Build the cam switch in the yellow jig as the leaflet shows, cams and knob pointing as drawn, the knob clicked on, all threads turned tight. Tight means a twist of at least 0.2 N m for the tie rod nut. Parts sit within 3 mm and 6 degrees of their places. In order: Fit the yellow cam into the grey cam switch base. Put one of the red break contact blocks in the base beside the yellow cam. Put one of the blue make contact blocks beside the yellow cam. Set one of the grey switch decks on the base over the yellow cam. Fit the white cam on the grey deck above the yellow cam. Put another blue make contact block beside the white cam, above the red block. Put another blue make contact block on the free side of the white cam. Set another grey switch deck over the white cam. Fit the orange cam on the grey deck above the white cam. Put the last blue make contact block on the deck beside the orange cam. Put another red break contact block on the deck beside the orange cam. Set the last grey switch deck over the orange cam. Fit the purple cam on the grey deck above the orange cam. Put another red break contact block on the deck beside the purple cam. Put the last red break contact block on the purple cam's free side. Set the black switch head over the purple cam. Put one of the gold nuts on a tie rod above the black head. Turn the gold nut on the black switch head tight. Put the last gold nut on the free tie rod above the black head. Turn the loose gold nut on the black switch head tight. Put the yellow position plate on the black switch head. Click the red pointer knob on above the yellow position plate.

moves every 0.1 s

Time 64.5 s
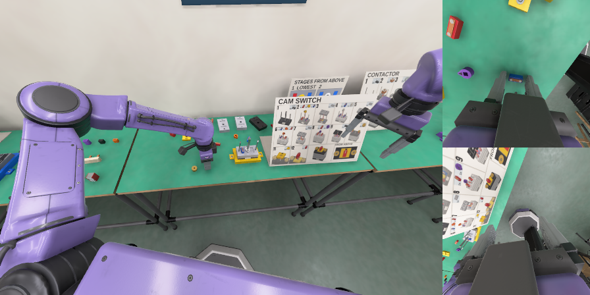C550 R605584322500600500565500424094e624541241 L483644343499600500522500402043e419545310

hold
hold
L500500500500500499460
L500500500500501499460
L500500500500501500469
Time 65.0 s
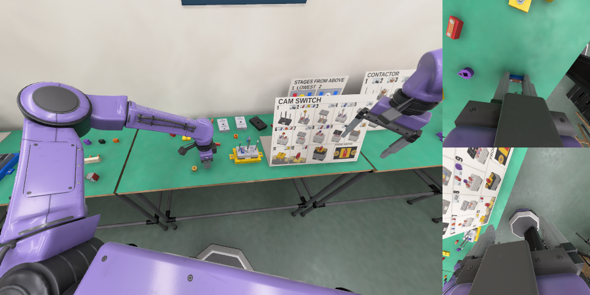C550 R605584322500600500565500424094e624541241 L483644344500600500522500402029e419545310

hold
hold
hold
L500488500
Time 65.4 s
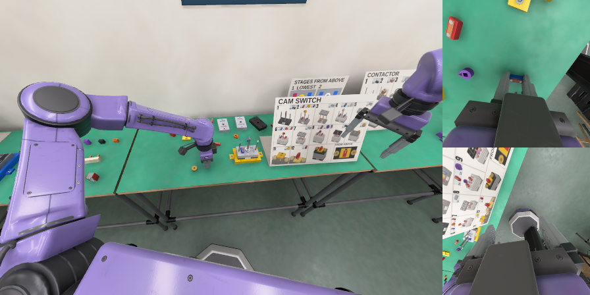C550 R605584322500600500565500424094e624541241 L483644344500600500521500402029e419545310

L501474499e494490494
L510454498e498482491
L521442496500501500500e506477490
L539441494500502500500e522475493
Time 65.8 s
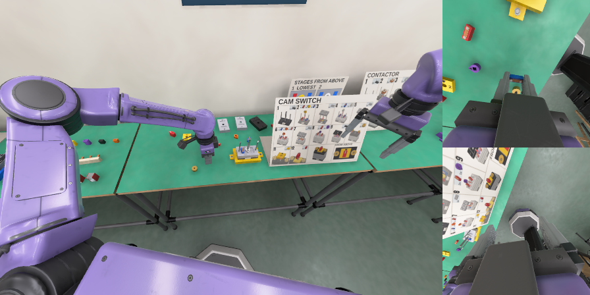C550 R605584322500600500565500424094e624541241 L486632343500600501521501402029e419540307

L554448493500503500500e538479497
L565457497499504500500e551486502
L570462503500504500500e558494503
L570465515500504500500e562503504
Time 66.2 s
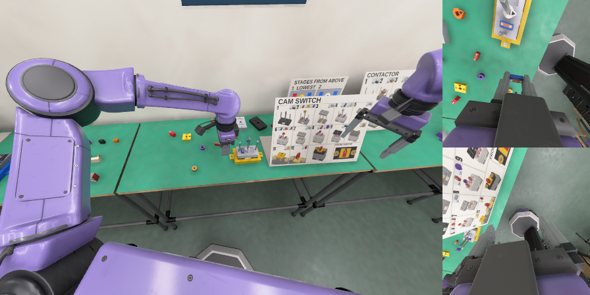C550 R605584322500600500565500424094e624541241 L505615342499600500517500401029e434534307

L567468525500504500500e565512504
L562477533500505499500
L555490535501504499500
L542515529501504499500
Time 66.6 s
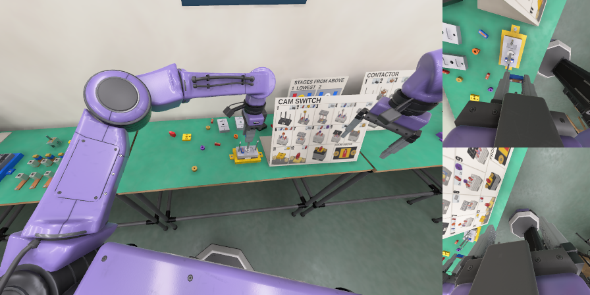C550 R605584322500600500565500424094e624541241 L527606352499600499512499401029e457541308

L529539521
L515557512
L505562506
L500553503e504525507
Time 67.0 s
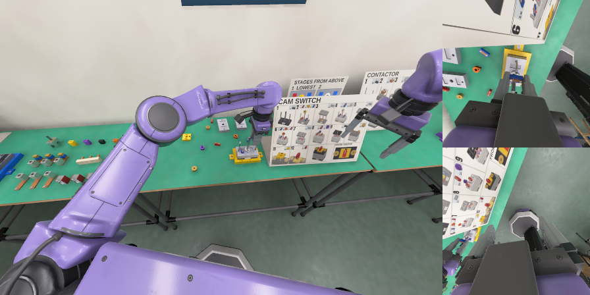C550 R605584322500600500565500424094e624541241 L535622357500600500510500400029e467553309

L499540501e500519505
L499522501e501511503
Le499504501
hold
